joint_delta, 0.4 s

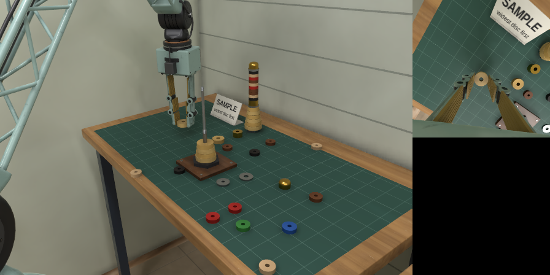R joints 53 43 89 0 48 9, 546 -683 861, 0 0 -100, -88 -47 0, 42. Torso joints 8. Camera -501 -74 1343, 75 -50 -42, -57 -82 -4

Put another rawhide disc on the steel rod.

R522431534500537486489
